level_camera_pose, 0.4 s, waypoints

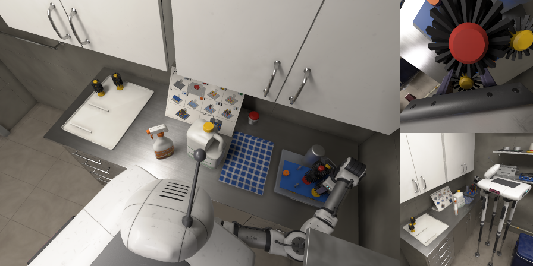R 592 995 339, -1 100 0, 77 0 64, 50. Base. Camera 1124, 2 85 53, 100 -3 0
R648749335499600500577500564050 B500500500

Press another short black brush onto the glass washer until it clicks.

R648753335500600500577500564040 B500499500
